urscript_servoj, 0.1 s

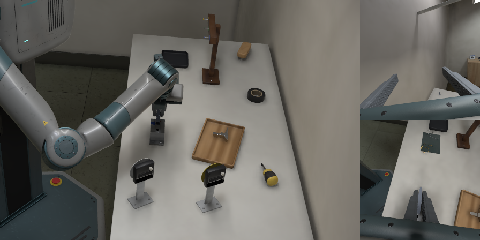R joints 51 -1 -71 98 -109 88 -40, 387 222 66, -30 40 -87, 79 62 1, 11. L joints 28 64 48 133 -87 82 21, 441 443 620, 92 -38 -7, -38 -93 3, 128. Torso joints 738. Camera 1272 -973 1204, -44 65 -62, 79 61 9
servoj([0.8888, -0.0154, -1.2375, 1.7189, -1.9061, 1.5275, -0.6971]) # right
rq_move(234) # right
servoj([0.4911, 1.1238, 0.8379, 2.3198, -1.5231, 1.4335, 0.3597]) # left
rq_move(0) # left
set_torso([0.738])

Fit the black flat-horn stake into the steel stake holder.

servoj([0.9111, -0.0199, -1.2228, 1.7388, -1.8853, 1.5493, -0.6705]) # right
rq_move(255) # right
servoj([0.4908, 1.1229, 0.8389, 2.3197, -1.5230, 1.4343, 0.3591]) # left
